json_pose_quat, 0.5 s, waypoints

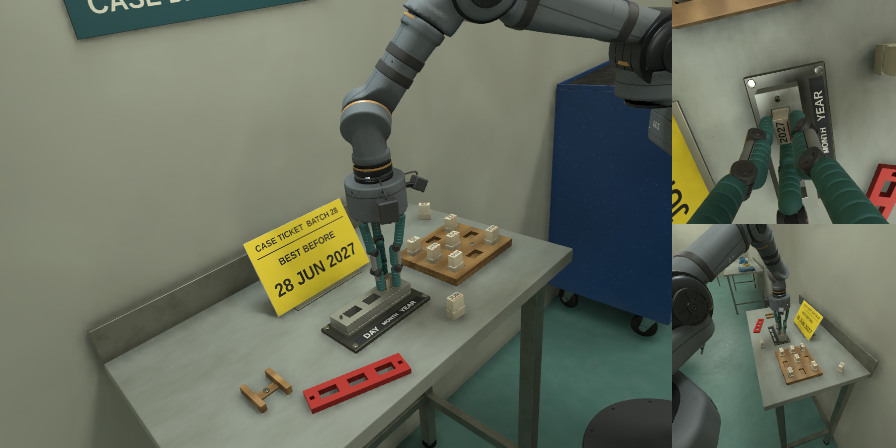R 635 139 52, -1 0 -100, -99 15 1, 18. Base. Camera 539 874 529, 21 -88 -43, -98 -16 -15
{"arm": {"position": [0.635, 0.139, 0.052], "rotation": [0.003, 0.652, -0.758, -0.001], "gripper": 0.018}, "base": [0.000, 0.000, 0.000]}

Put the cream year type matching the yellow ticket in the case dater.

{"arm": {"position": [0.635, 0.139, 0.051], "gripper": 0.030}}
